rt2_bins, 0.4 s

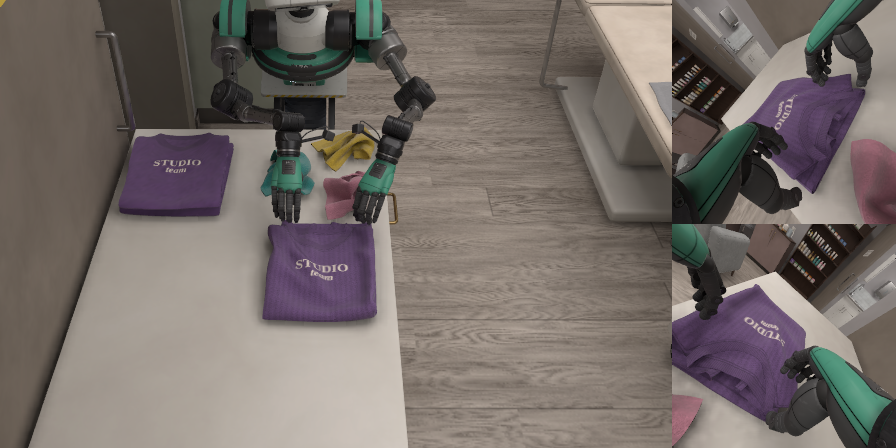R 747 3 878, 7 -1 -100, 100 1 7, 58, tips 15 11 125, 21 83 125, 4 84 125, -13 84 122, -28 86 109. L 747 189 879, 5 -4 -100, -87 49 -7, 58, tips 15 -10 124, 21 -83 125, 4 -84 125, -12 -85 122, -27 -87 109. Base. Camera 2207 109 2139, -74 0 -67, -1 100 1

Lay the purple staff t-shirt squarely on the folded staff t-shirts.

0 140 125 108 128 128 128 96 128 128 128 128 128 128 128 128 128 128 128 128 128 128 128 139 120 108 129 126 128 98 128 128 128 128 128 128 128 128 128 128 128 128 128 128 128 128 128 128
